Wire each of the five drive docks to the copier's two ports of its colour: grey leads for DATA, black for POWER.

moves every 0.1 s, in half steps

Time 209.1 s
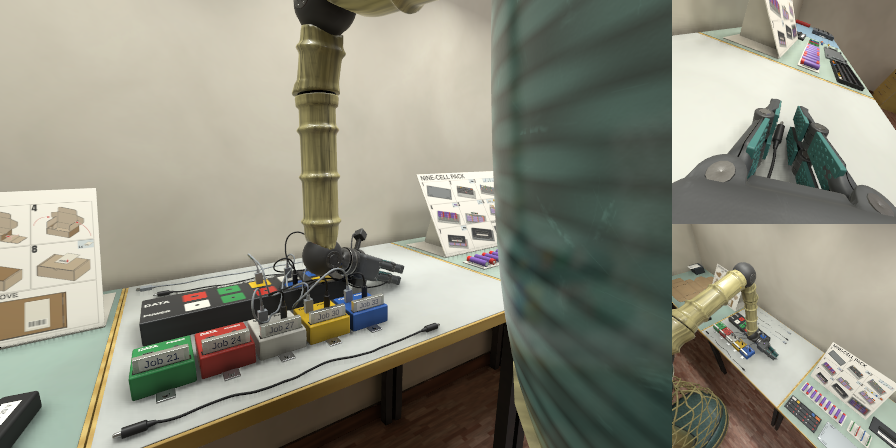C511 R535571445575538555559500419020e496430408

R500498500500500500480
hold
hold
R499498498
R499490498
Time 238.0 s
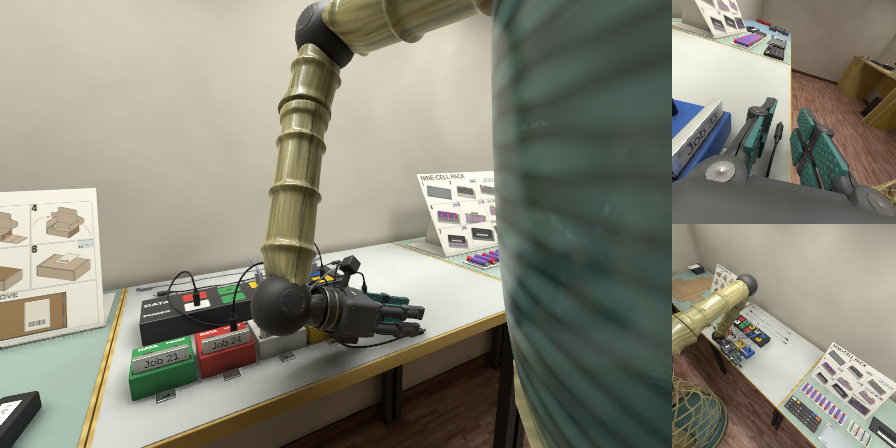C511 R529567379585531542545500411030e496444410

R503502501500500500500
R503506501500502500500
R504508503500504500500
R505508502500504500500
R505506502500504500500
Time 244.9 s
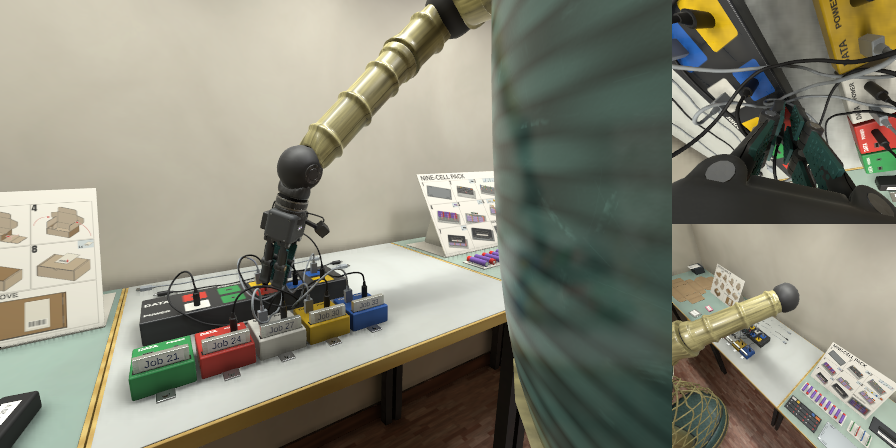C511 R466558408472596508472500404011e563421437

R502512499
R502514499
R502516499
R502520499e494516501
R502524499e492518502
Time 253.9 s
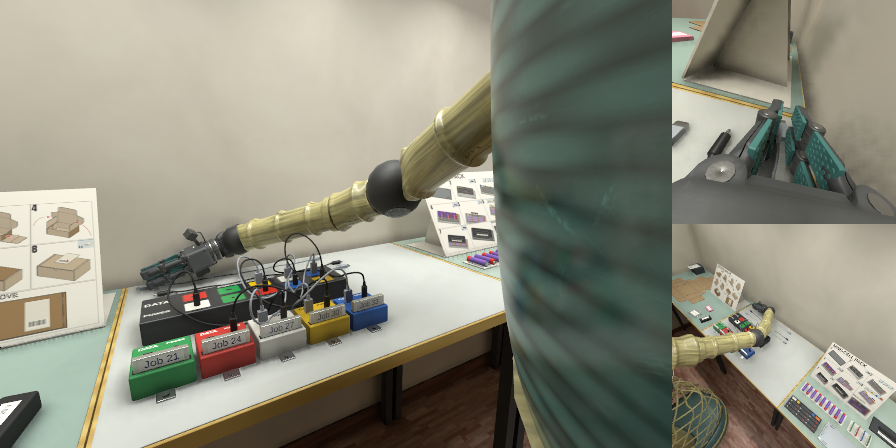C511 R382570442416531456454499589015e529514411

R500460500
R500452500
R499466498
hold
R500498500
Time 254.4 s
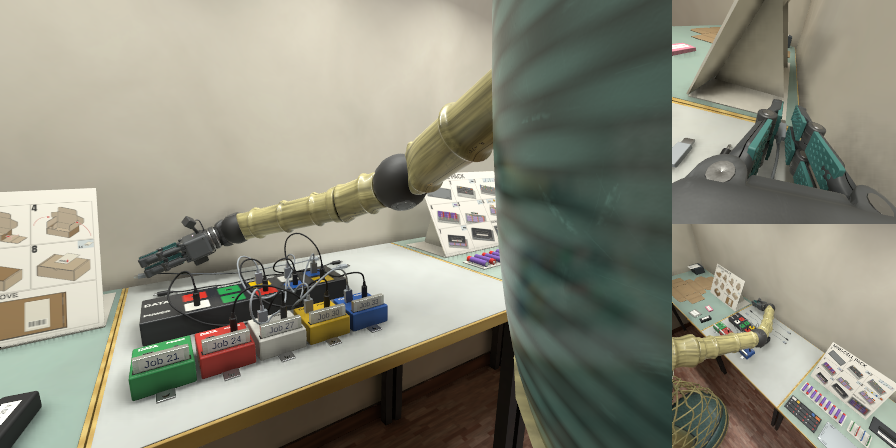C511 R382562442416531456454499589015e533511415

hold
hold
hold
hold
R499484498
R501464497501500497500
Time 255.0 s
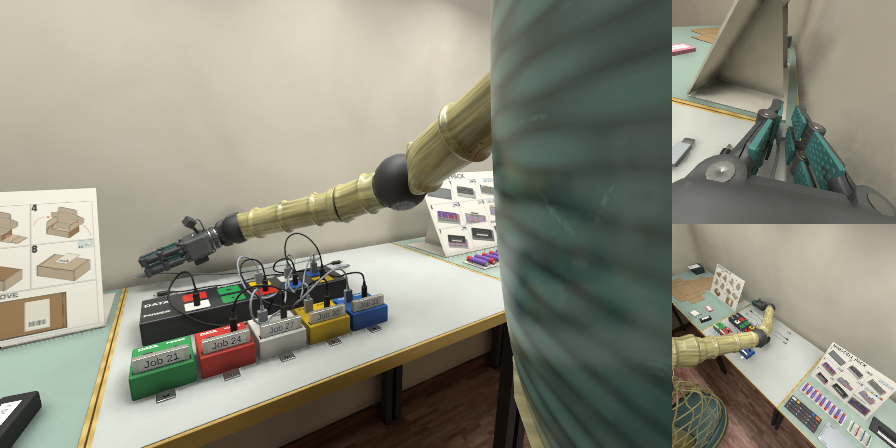C511 R382561442416531456454499589015e533511415

R509434491504500491500
R517414477510498481500
R531422460518498465500e549394569
R544446447523498454500e541390559
R548474442527500449500e522394545
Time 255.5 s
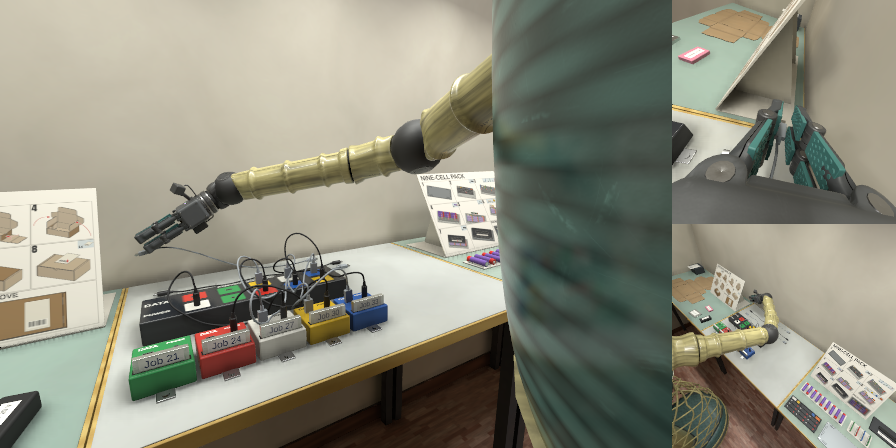C511 R388544434425554461454500589015e545490429

R546494443528504446500e502386533
R543504449522514449500e483388523
R540504456519526451500e473394513
R538504461515536453500
R536504465512544455500
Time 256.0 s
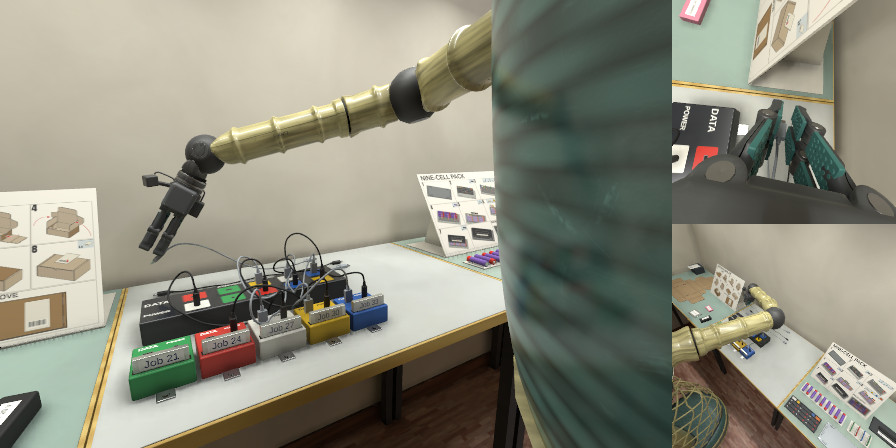C511 R399544421453587485471500596015e542463435

R533506468509552454500
R535508472506560451500
R538508473499566453500
R538506477494568455500e438466474
R539506479489570458500
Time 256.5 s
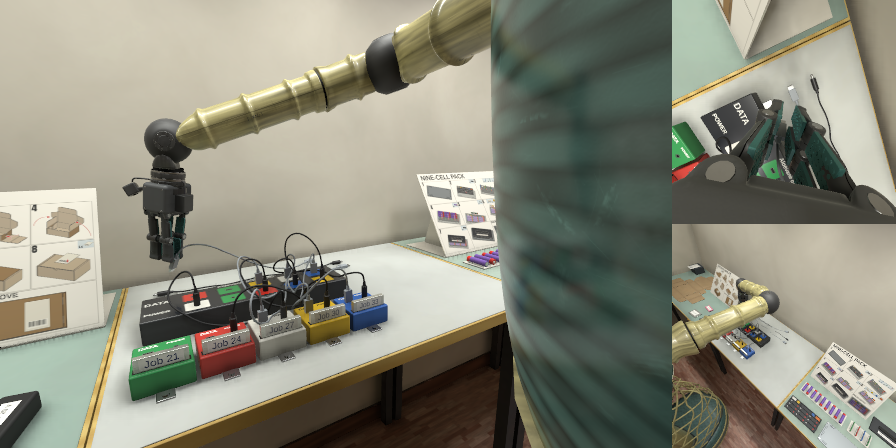C511 R409546414489599502527501596015e527449430

R539508483484570463500
R540514485482570467500
R540518485479568470500
R537520484479560477500
R532522487482550483500
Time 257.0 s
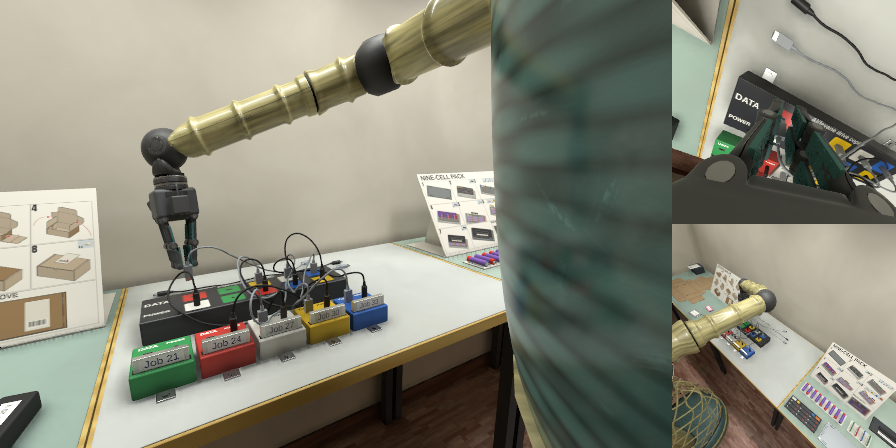C511 R419549410512598486575500566015e524452429

R523522492485536490500
R512522496493518495500
R504518498497506499500
hold
hold
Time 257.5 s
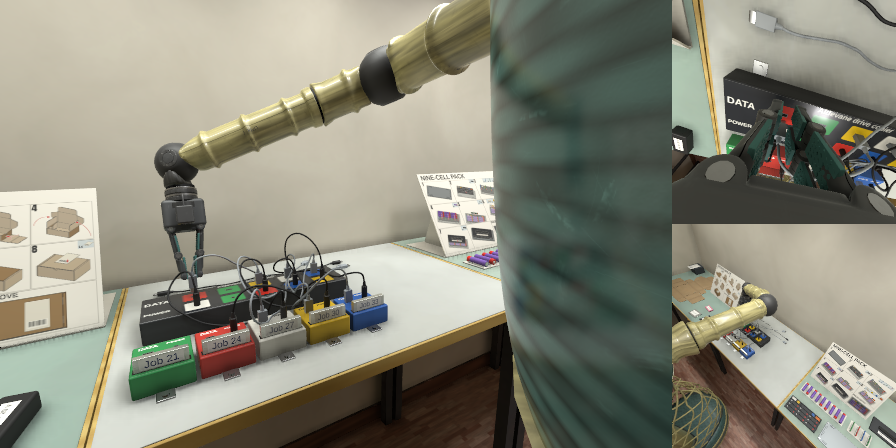C511 R423555409514596475588500548015e526456429

hold
hold
R500502500
R500506500
R498510501
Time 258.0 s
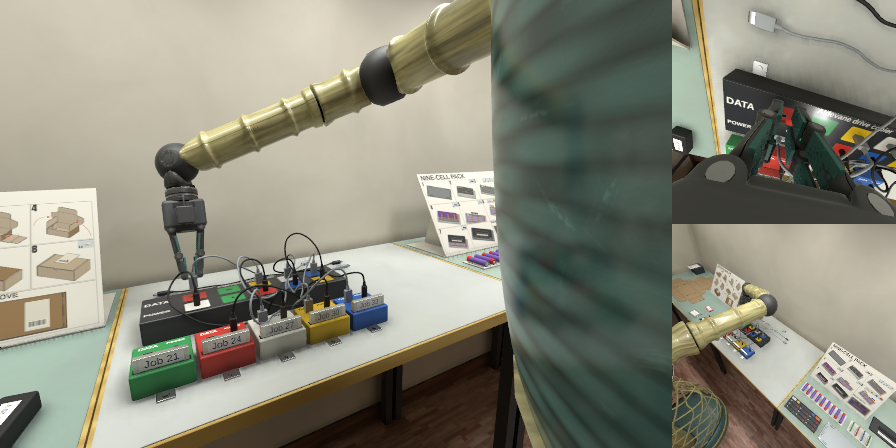C511 R423555409514596475587500548015e526457429

R498510501
R500510500
R500510500501500502500
R500508500
R503504501
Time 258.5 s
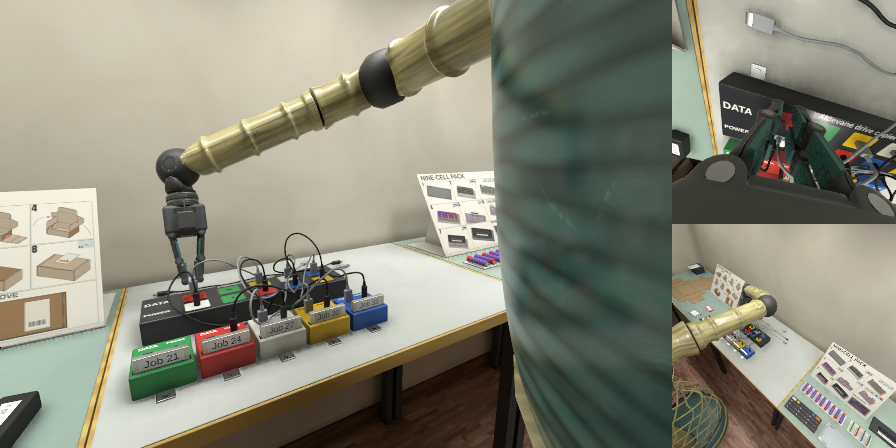C511 R423558409513596475587500548015e526458429

hold
R505504502
R503504501
R500506500
R499508498
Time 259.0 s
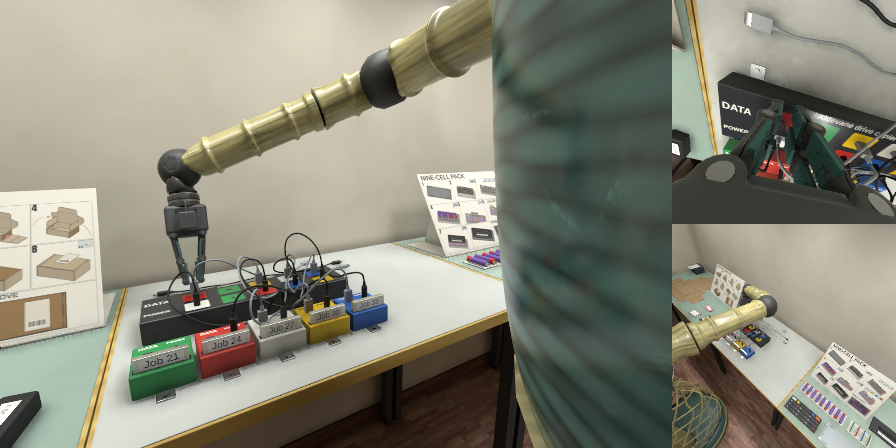C511 R423558410513596475588501548015e526458429

R499512498
R500516500
R502518499
R502520499
R502524499
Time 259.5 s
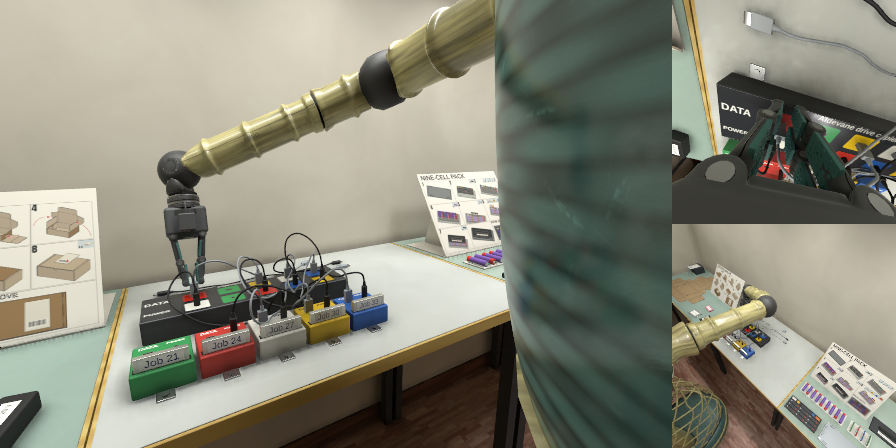C511 R423559410513596474588501548015e526459429

R502526499
R502530499
R502528499
R502530499
R502532499
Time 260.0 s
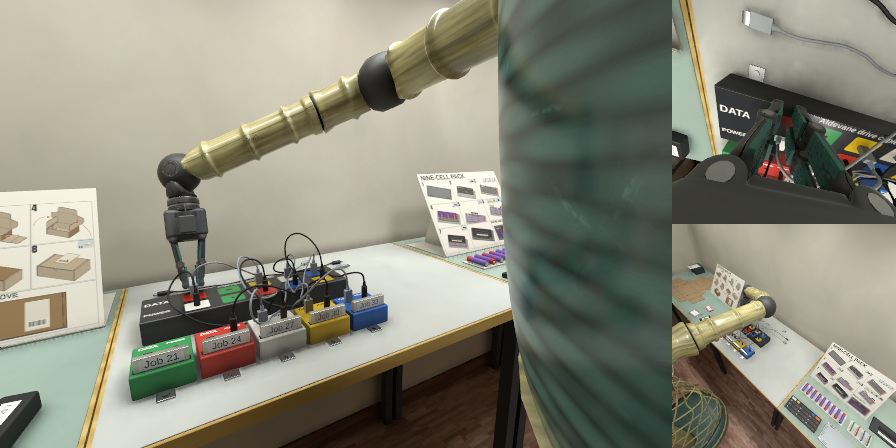C511 R423560410514595473587501548015e525460428

R500502500502500499500
R500502500503500501500
hold
hold
hold
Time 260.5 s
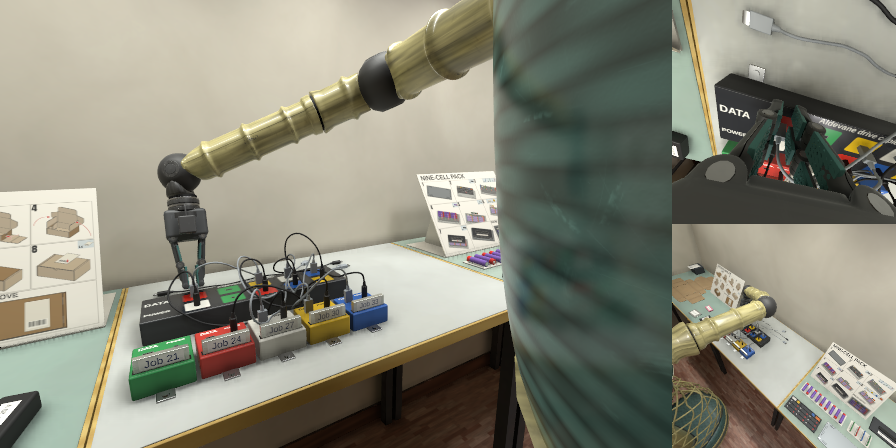C511 R423560410513596474588501548015e525460429

hold
R503502501503500501500
R503500501
hold
hold
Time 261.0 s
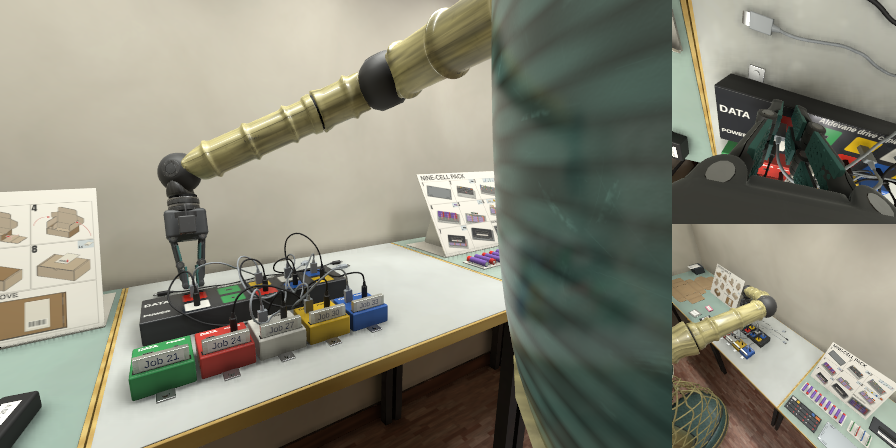C511 R423560409513596474588501548015e526459429

R503502501502500499512
hold
hold
R499498498
R499490498500500500503
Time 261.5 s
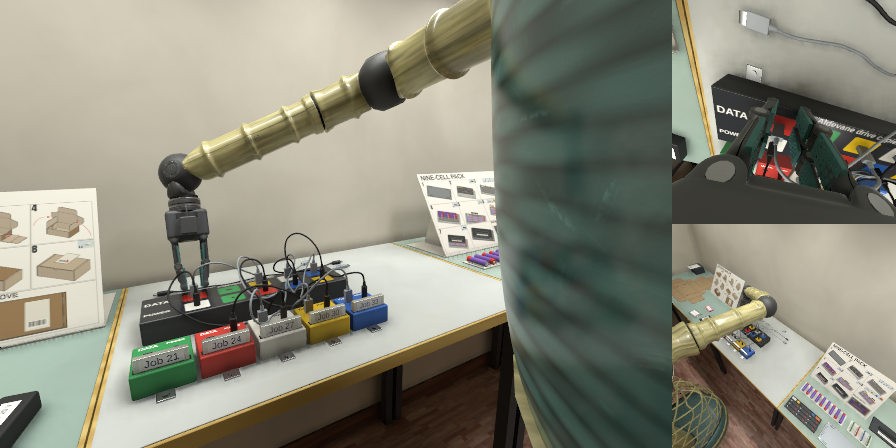C511 R423560410513596475588500548027e526459429

R499476498
R506452506504506503500
R515426519510514506500
R531412540520528507500
R547418561531544511500
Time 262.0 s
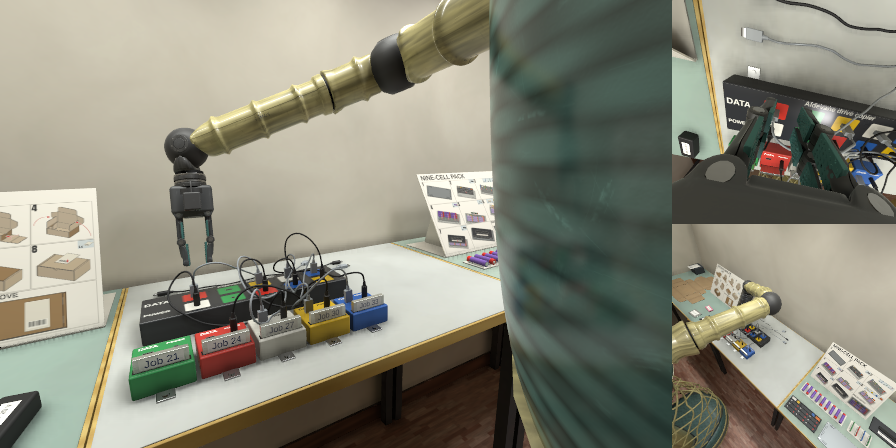C511 R427546414507598482593500538030e534448433

R557442576542554511500e587424526
R563466582548558508500e570436516
R564484584551556502500e542446507
R564488588554556496500e515452499
R564492588558552489500e489464492
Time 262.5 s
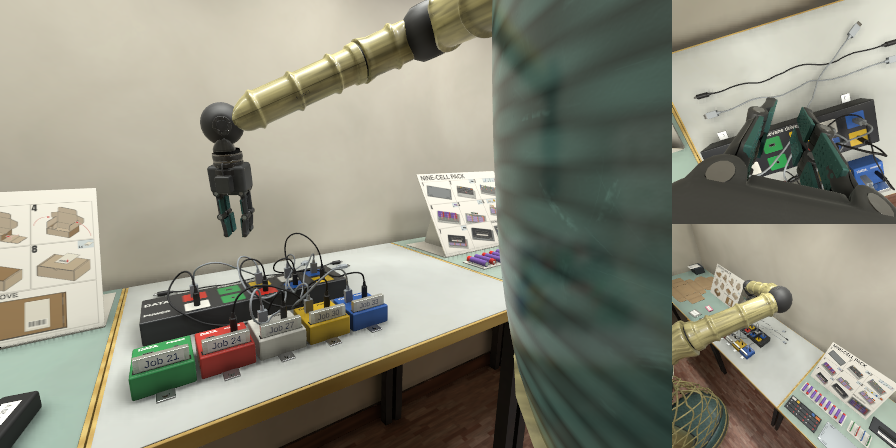C511 R443536436502597524599501487030e550431437

R563494591560546485500
R559494593562538480500
R556494595560528477500
R553496594558516473500
R556502595559508470500
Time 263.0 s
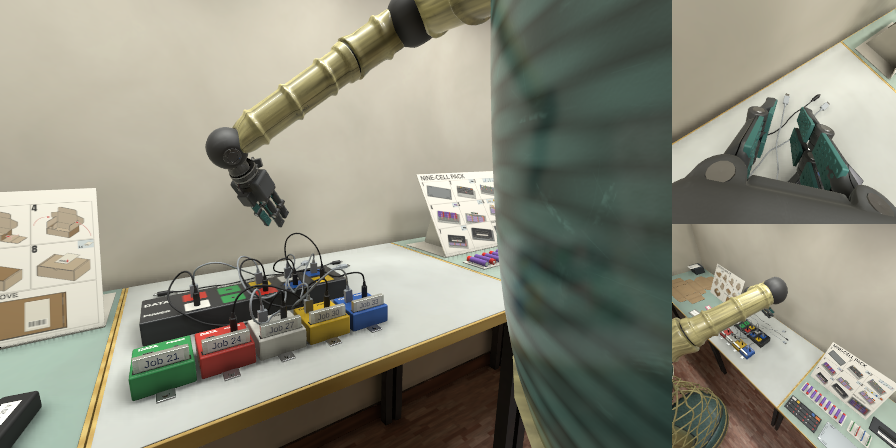C511 R460535461530569566591501458030e540426433

R549526587554502473500
R540562574547500477500
R531590556538500482500
R521606539526500486500
R511602521516500491500
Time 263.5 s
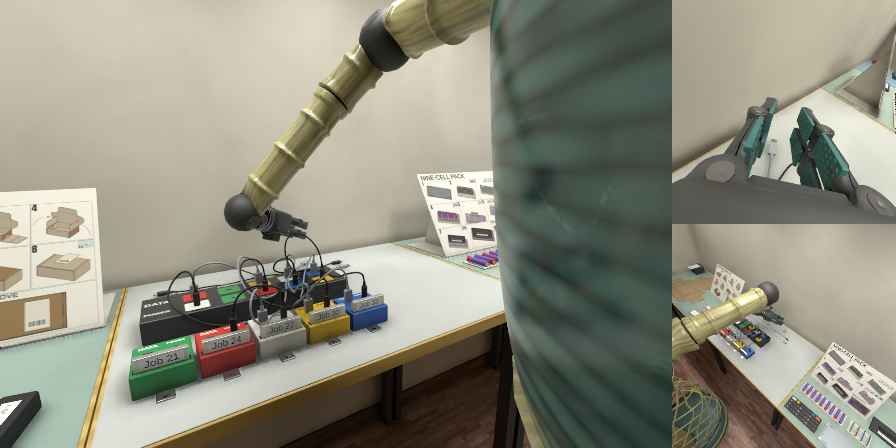C511 R470549478540536584590501456030e525442429

R505588504
R501564497
R498540496
R499520498
hold
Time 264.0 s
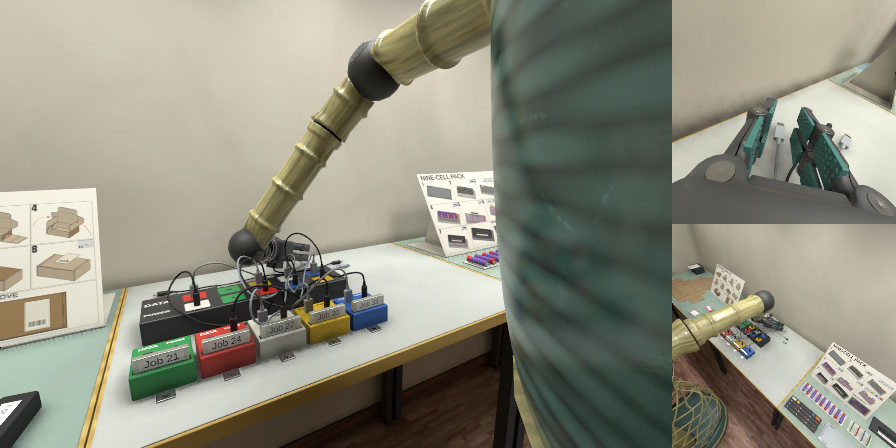C511 R471567480542531586590501456030e520454427

R501502497
hold
hold
R501500502497498499495
R504500503494494501500
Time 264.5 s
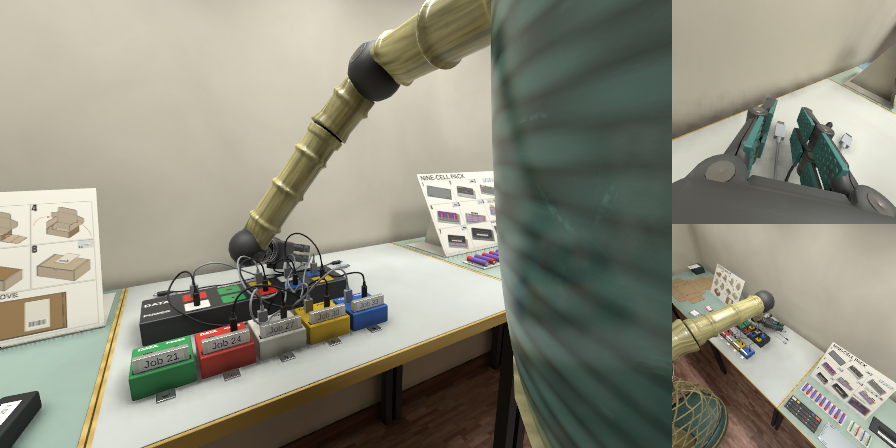C511 R471567480541531586590500457030e521454427

R506500503493494504500
R507502505493494504500
R506504506493494504500
R505506504
R504506503
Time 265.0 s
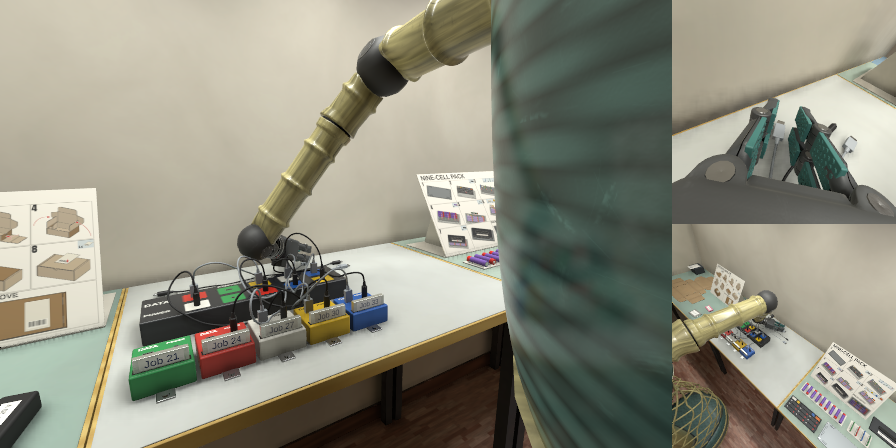C511 R473568482536537586592500462025e525452429

R502508504
R500506504
R500506504
R502506504
R503508505
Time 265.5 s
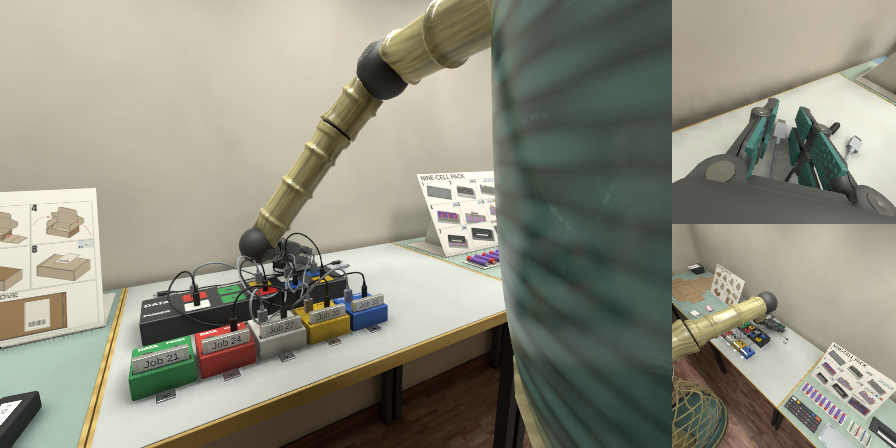C511 R473570483536537586592500461025e525454429

R503508505
R503506505
R500500500
hold
hold
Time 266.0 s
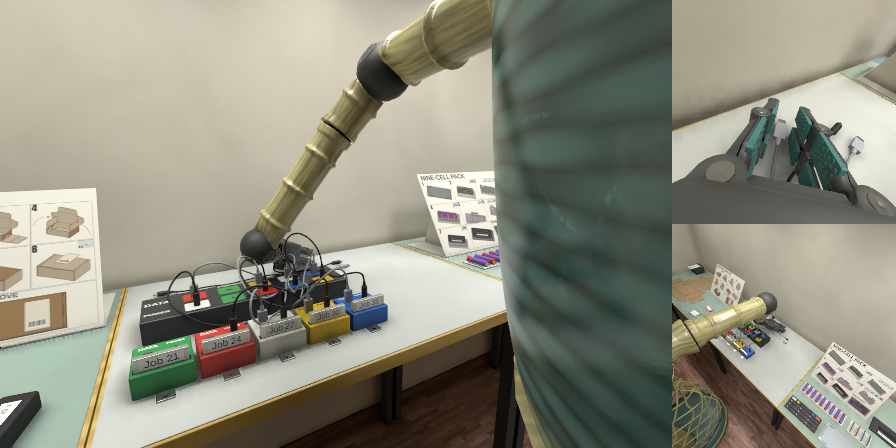C511 R473571484536537586592500461025e525454429

hold
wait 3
R499498498500500500475
hold
hold
hold
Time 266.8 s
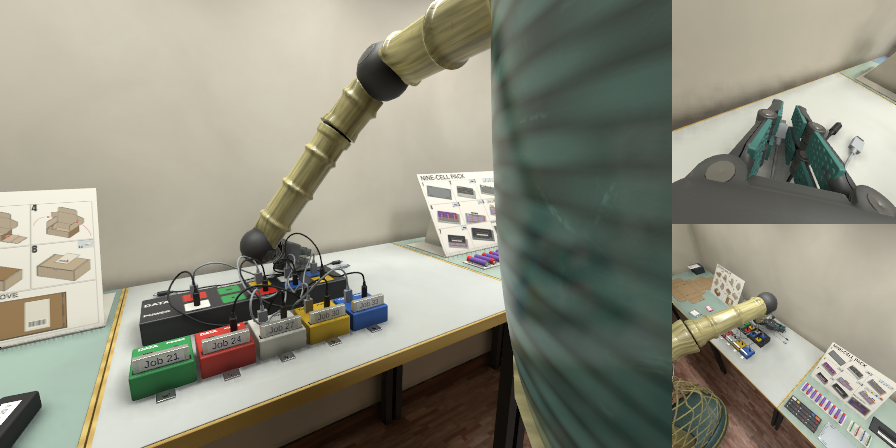C511 R473571483536538586592500461015e525454429

R502498499
R500490500
R500478500
R500460500
R499450498
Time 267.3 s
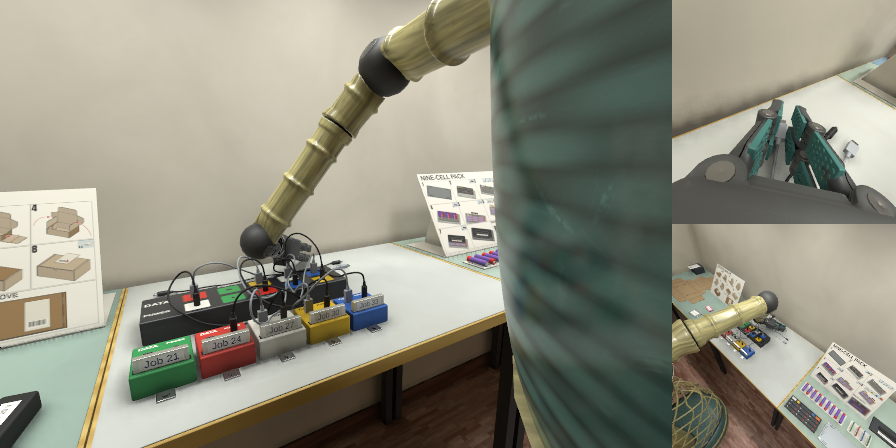C511 R473568484536538586592500462015e527451430

R499464498
hold
hold
hold
hold
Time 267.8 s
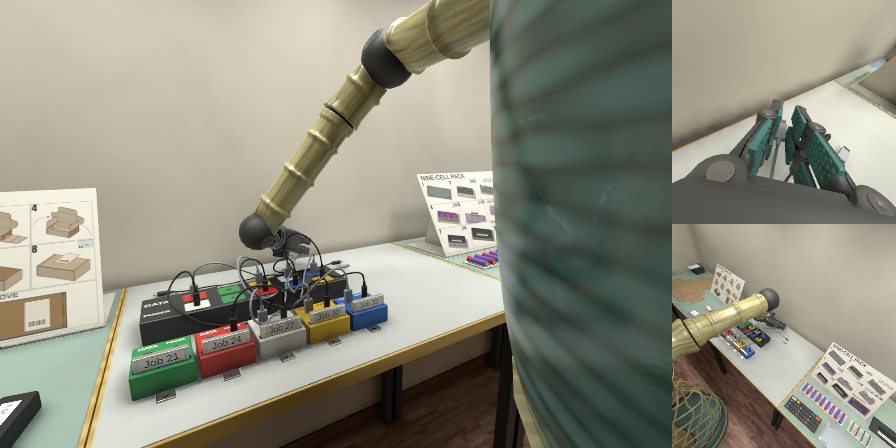C511 R473562484536538586592500461015e528447430

R501484497
R499464498
R498432496500498500500
R500404491496496500500
R497386474490486503500
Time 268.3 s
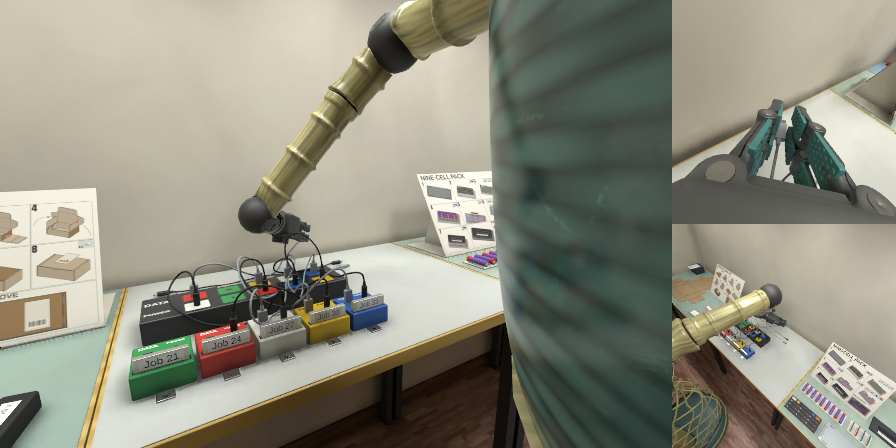C511 R473552483534538586593500463015e533437432

R493382454482478505500
R487396434473468505500
R483418418466460505500
R478452401459454504500
R475482391454452502500
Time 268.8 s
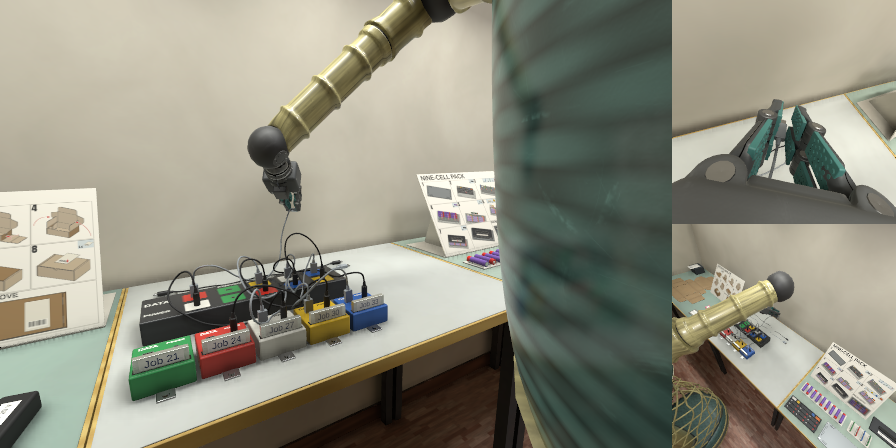C511 R470526466508558581600499490015e556412434

R469498387451452497500
R467504384451454493500
R465506380450460491500
R464506379449464486500
R463508381452468483500
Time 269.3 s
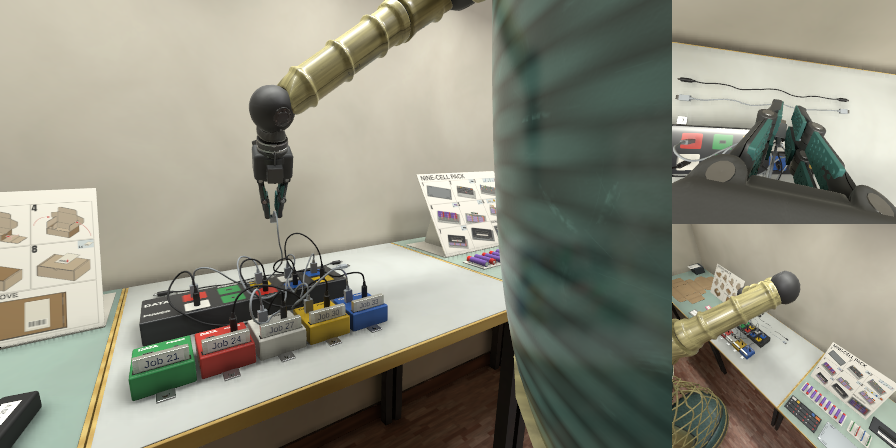C511 R461525433486589542594499534015e565407434

R462508380454474482500
R463510377455482479500
R465512376454488477500
R465512376454494477500
R467518377455498476500
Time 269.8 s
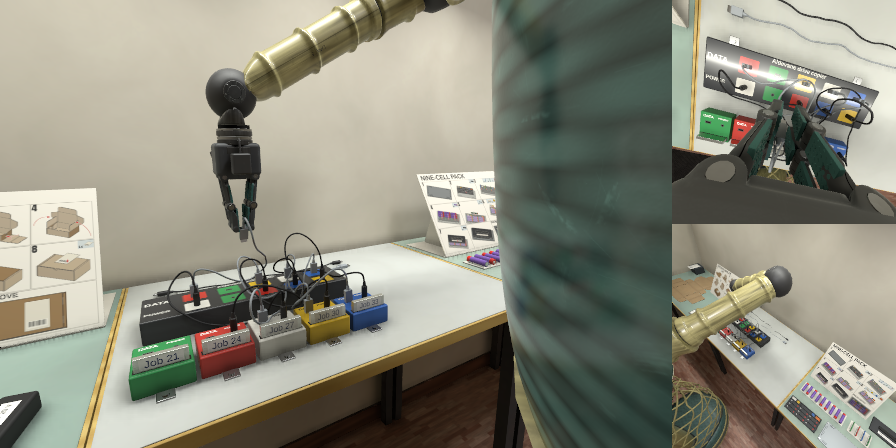C511 R452527404498600506588499548015e550410432

R471540384459500479500
R473564392462500480500
R477586412468500483500
R483596434475500488500
R491592462485502494500e461582496
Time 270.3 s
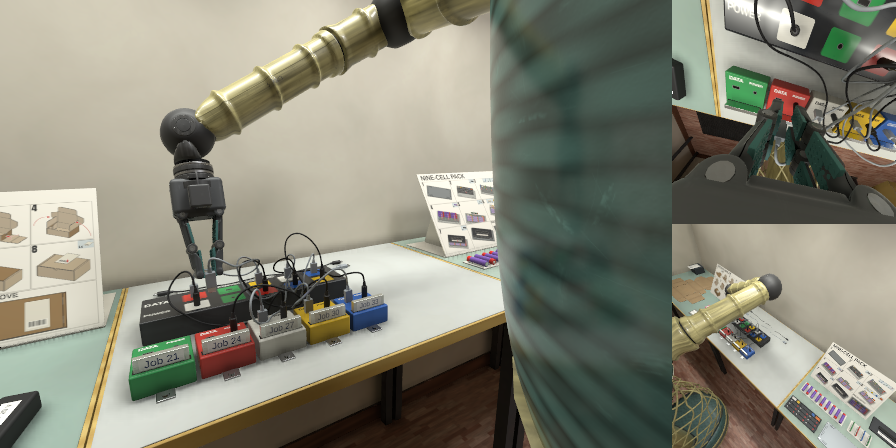C511 R445545376517594472587499549015e531429430

R498576483e478562498
R499552494
R499530498
R499512498500500500500
hold
